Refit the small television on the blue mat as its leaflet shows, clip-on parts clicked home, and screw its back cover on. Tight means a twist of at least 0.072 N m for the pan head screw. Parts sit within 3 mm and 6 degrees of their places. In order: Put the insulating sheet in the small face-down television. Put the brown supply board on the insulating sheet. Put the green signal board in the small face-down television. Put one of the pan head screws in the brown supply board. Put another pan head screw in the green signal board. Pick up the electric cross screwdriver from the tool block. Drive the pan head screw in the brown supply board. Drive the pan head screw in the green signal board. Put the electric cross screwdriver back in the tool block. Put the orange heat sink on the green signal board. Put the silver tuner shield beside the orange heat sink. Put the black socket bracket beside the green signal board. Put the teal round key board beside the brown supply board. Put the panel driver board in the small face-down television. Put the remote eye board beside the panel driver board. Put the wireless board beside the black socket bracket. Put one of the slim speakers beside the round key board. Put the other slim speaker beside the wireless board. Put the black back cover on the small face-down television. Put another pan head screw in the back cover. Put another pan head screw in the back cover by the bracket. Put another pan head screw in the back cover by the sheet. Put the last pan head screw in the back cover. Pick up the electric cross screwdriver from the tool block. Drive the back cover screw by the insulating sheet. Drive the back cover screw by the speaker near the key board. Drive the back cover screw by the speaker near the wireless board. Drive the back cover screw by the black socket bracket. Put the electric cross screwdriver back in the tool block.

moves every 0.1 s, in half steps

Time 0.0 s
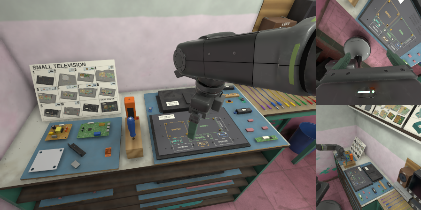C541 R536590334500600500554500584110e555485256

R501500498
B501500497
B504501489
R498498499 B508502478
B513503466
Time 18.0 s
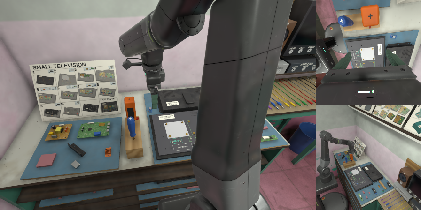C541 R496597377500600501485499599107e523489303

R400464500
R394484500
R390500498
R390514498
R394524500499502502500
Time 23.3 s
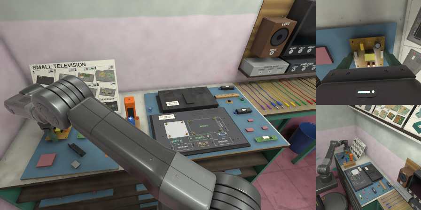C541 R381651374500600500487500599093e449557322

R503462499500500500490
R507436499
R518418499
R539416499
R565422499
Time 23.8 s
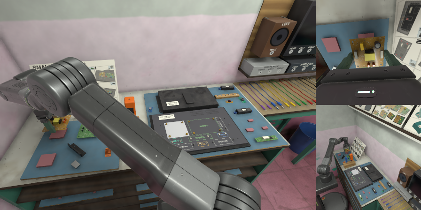C541 R387634374500600500487500599093e454545320

R585430498
R593434500
R594436498
R594436498
R593434500
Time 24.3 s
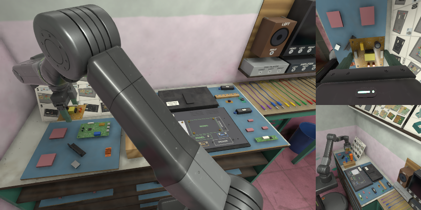C541 R412617375500600500487500599093e472520318

R593436500
R593436500
R593436500501498498500
R593436500
R594438498
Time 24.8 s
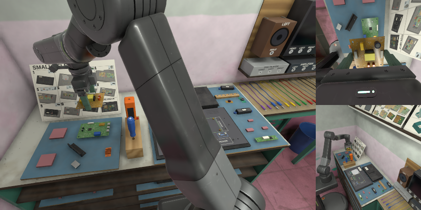C541 R437600376500600500486500599093e491504313

R596442498
R600450500
R604458500
R608468499
R610478500500498500500
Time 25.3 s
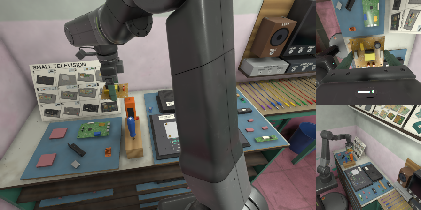C541 R464589376500600500486500599093e509493306

R610486500
R610498500
R610512500
R607530499
R598546499
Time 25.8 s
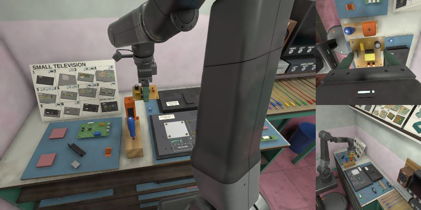C541 R493593377499600500485500599093e523489302

R589562500
R578574500501498498500
R569582500
R563588500
R559590498
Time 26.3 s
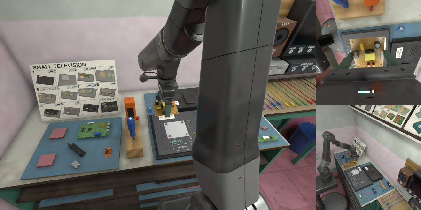C541 R513615378500600500484500599093e524491310

R559592498
R558588500
R556584499
R542572498
R523552497
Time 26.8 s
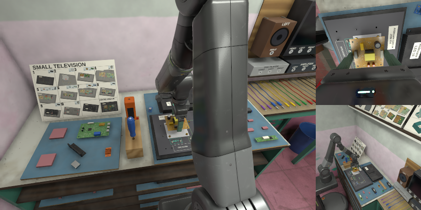C541 R526637378500600500484500599093e524499328

R508532497
R503518499500498500500
R501508498
R501502498500500500500
hold
hold
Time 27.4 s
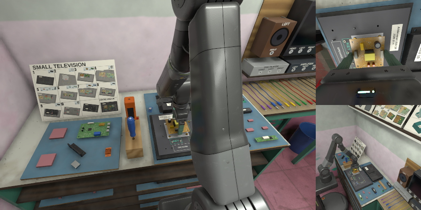C541 R527641378500600500483500599093e523502332

hold
hold
hold
R499498497
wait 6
R501512498
R501524498
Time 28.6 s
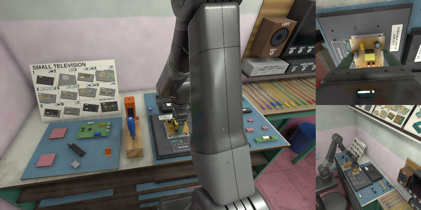C541 R526642378500600500483500599093e523502333

R501524498
R499516497
R499512497
R501510498
R501506498
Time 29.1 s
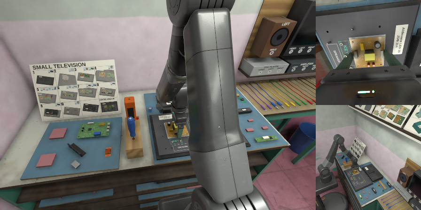C541 R526648378500600500483500599093e522506337

hold
hold
R501500498500500500513
hold
hold
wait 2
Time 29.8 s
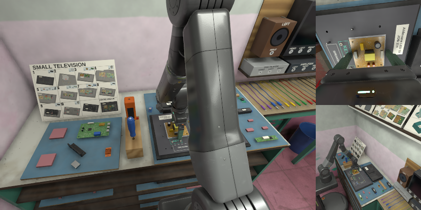C541 R526648378500600500483500599106e522506338

hold
R500486500
R500462500
R490438498
R473420497
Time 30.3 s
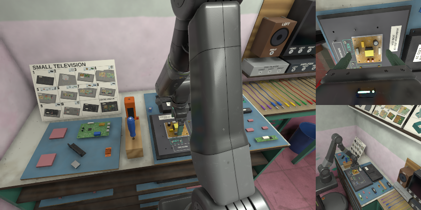C541 R525638378500600500483500599106e523501332

R453412498
R439414501
R430420501
R428422501
R428422501
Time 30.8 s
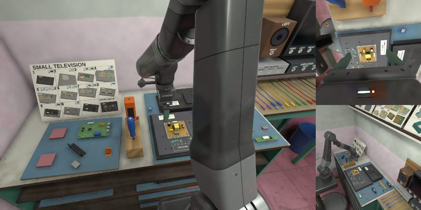C541 R507616378500600500483500599106e522493314

R430420501
R430420501500502500500
R428420501
R426424500
R426428500499500502500
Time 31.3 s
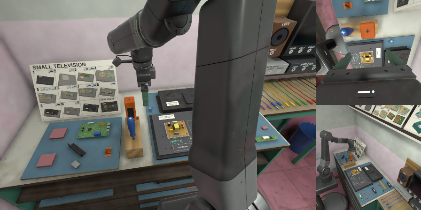C541 R488595378501600500484500599106e520490305

R418444501
R406468502
R402502503500502500500
R408536503
R418560501
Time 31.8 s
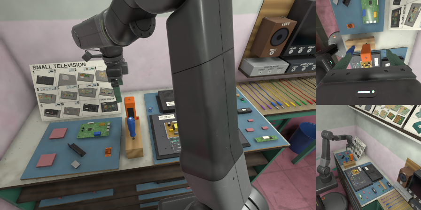C541 R463594378501600500486500599106e510494308

R426572502
R430576501
R433578500499502502500
R431578500
R431578500
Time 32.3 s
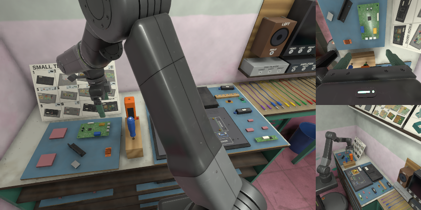C541 R443615379501600500486501599106e492505317

R430578501
R432576502
R435574501
R440572499501502503500
R457562500
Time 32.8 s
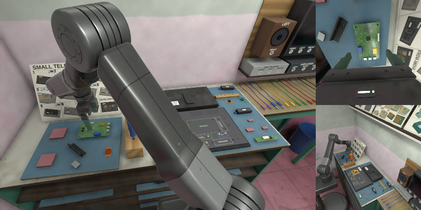C541 R425636379500600500487500599106e475520323

R481546499
R496528498
R503516499
R503508499
hold
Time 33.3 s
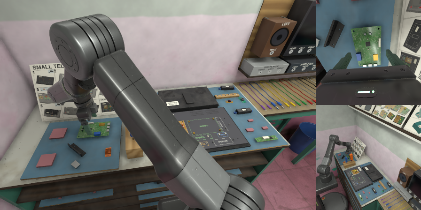C541 R423642379500600500487500599106e471525325

hold
hold
hold
hold
hold
R503496499
hold
R503498499
hold
hold
R503498499
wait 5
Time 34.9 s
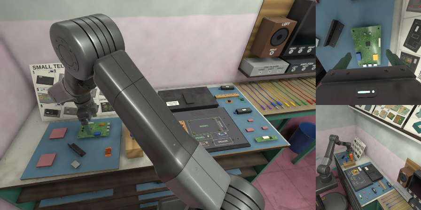C541 R424642379500600500487500599106e472525325

R502512496
R502528496
R502534496
R503530499
R503524499
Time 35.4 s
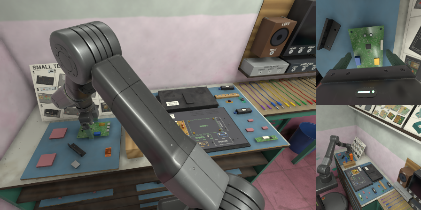C541 R424650379500600500487500599106e469529326

R503518499
R501508498
hold
R503498499
hold
R503498499500500500460
R501498498500500500460
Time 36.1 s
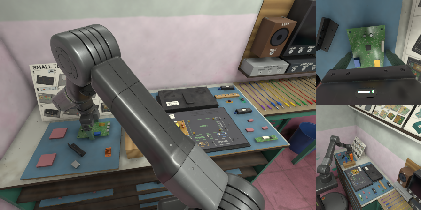C541 R424652379500600500487500599106e468530327

R501498498500500500460
hold
hold
R503498499500500500490
R503494499500500500490
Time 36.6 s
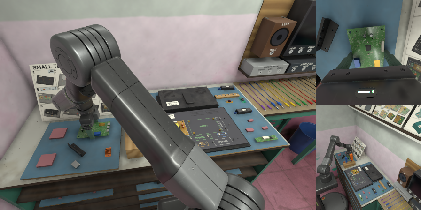C541 R424652378500600500487500599093e468530327

R503474499500500500490
R503450499
R504426500
R511412500
R522400498
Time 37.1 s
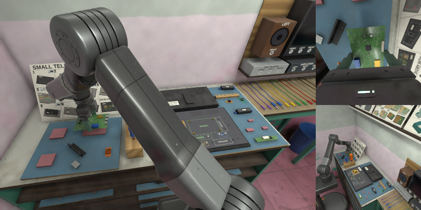C541 R425635379500600500487500599093e473522324

R533396498
R539396499500498500500
R544398499
R546398499
R550398499
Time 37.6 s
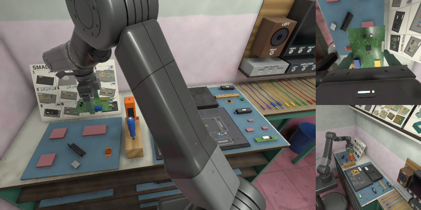C541 R436607379500600500486500599093e488507317

R559406498
R572416499
R586432501
R597448501
R604468500501498498500
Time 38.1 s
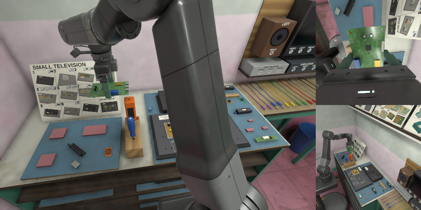C541 R458589380500600500486500599093e505496310

R610484500
R612496501
R612502501500500500500
R610512500
R608520501
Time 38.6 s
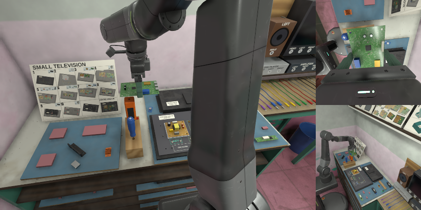C541 R487590381500600500485500599093e519490305

R606530500
R602538499501498498500
R598546499
R594554502
R592558501
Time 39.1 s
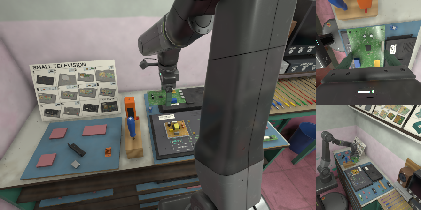C541 R514603382500600500485500599093e527490307

R591560501
R591562501
R591562501
R591562501500498500500
R591560501
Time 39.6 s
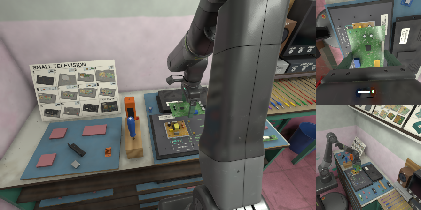C541 R539620383499600500484500599093e532493318

R591562501
R589562500
R584560500
R577554502
R552546500
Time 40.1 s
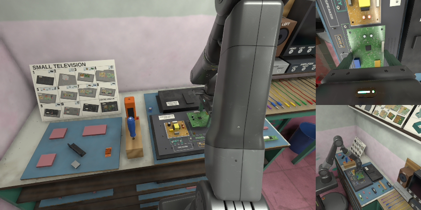C541 R561636384499600500484500599093e542501333

R522536498
R505524498
R501512498
R498504499
hold
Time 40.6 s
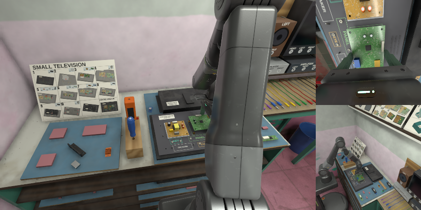C541 R562641384500600500484500599093e544504338

hold
hold
hold
hold
R497498497
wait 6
R499512497
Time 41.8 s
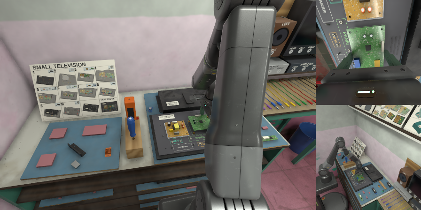C541 R562641384500600500484500599093e544504338

R501524498
R501524498
R498516499
R499512497
R499510497
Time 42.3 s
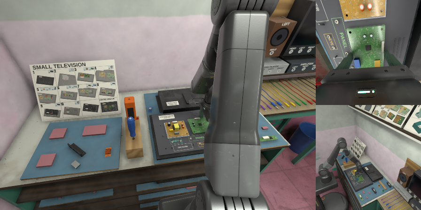C541 R562647384500600500484500599093e544507342

hold
hold
hold
R501500498500500500510
R501500498500500500506
hold
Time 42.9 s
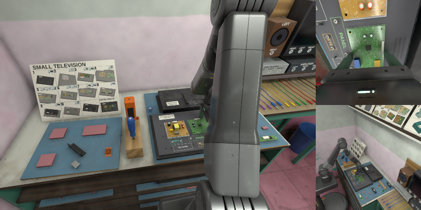C541 R562648384500600500484500599102e544508343

hold
hold
hold
R499494497
R499476497
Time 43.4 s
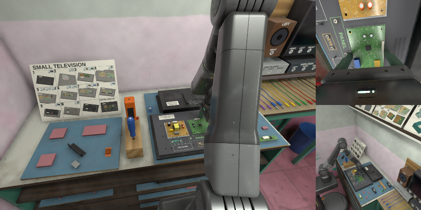C541 R562648384500600500484500599099e544508343

R501458503
R515450526
R531456552
R543474574
R550492583
